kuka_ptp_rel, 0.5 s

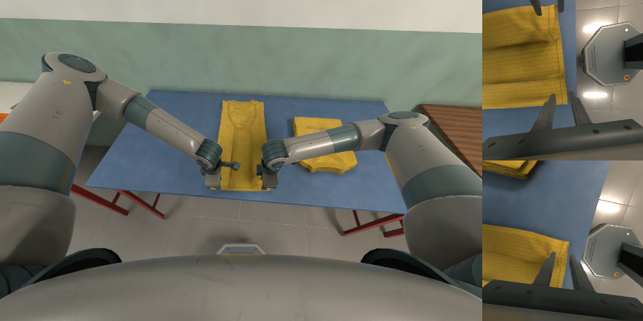R joints 72 31 -104 126 -123 83 10, 439 -101 64, 11 0 -99, -99 0 -11, 35. L joints 91 22 -128 126 61 -62 23, 439 100 65, 10 0 -100, -100 -1 -10, 34. Torso joints 799. Base. Head 0 56. Camera 127 0 712, 56 0 -83, 0 -100 0

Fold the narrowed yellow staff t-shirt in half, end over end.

R: PTP_REL {A1 -3.03, A2 -1.27, A3 -1.38, A4 -4.07, A5 -3.25, A6 -2.19, A7 -0.60}
L: PTP_REL {A1 -5.90, A2 1.21, A3 1.56, A4 -3.65, A5 -3.52, A6 -1.21, A7 -3.01}
